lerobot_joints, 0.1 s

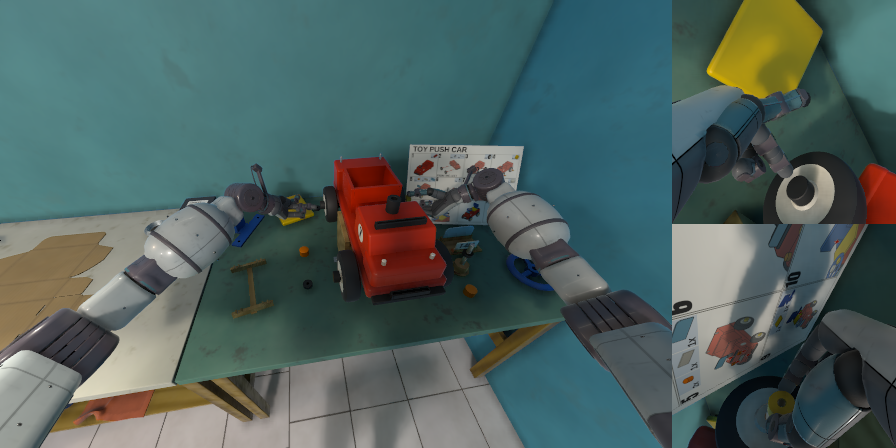R joints 65 45 -22 66 98 -77 108, 865 -398 918, 41 91 0, 1 0 -100, 14, tips 22 33 153, 23 79 155, 9 55 81. L joints 78 30 -54 84 74 -53 115, 874 -25 923, 12 -98 -18, -48 -22 85, 0, tips 81 -107 104, 24 -70 156, 8 -54 93. Torso joints 449. Base. Head -9 41. Camera 214 -13 1413, 74 -11 -66, -15 -99 0
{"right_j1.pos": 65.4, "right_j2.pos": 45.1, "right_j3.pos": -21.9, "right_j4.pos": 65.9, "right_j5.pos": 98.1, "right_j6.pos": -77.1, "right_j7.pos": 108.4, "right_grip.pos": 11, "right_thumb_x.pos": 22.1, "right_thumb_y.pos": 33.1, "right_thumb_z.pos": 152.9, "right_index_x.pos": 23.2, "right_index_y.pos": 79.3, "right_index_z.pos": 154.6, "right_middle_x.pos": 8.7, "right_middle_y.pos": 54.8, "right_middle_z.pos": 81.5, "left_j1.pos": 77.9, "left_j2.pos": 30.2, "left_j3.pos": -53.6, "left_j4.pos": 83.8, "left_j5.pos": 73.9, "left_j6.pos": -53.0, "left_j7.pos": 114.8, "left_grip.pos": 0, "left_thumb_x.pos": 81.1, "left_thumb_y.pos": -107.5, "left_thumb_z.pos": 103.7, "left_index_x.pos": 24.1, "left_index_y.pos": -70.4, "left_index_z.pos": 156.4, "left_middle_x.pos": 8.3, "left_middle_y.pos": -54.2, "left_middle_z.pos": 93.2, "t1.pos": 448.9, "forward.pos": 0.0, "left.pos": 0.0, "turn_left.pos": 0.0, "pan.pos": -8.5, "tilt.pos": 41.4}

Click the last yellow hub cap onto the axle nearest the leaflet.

{"right_j1.pos": 67.5, "right_j2.pos": 43.8, "right_j3.pos": -22.5, "right_j4.pos": 62.9, "right_j5.pos": 97.4, "right_j6.pos": -77.6, "right_j7.pos": 107.6, "right_grip.pos": 0, "right_thumb_x.pos": 22.2, "right_thumb_y.pos": 38.2, "right_thumb_z.pos": 151.9, "right_index_x.pos": 23.6, "right_index_y.pos": 74.4, "right_index_z.pos": 153.4, "right_middle_x.pos": 8.7, "right_middle_y.pos": 54.9, "right_middle_z.pos": 81.5, "left_j1.pos": 77.9, "left_j2.pos": 30.2, "left_j3.pos": -53.6, "left_j4.pos": 83.9, "left_j5.pos": 73.8, "left_j6.pos": -53.0, "left_j7.pos": 114.9, "left_grip.pos": 0, "left_thumb_x.pos": 34.1, "left_thumb_y.pos": -51.5, "left_thumb_z.pos": 95.7, "left_index_x.pos": 24.0, "left_index_y.pos": -71.4, "left_index_z.pos": 156.4, "left_middle_x.pos": 8.3, "left_middle_y.pos": -54.8, "left_middle_z.pos": 93.4, "t1.pos": 449.0, "forward.pos": 0.1, "left.pos": 0.0, "turn_left.pos": 0.0, "pan.pos": -8.7, "tilt.pos": 41.3}
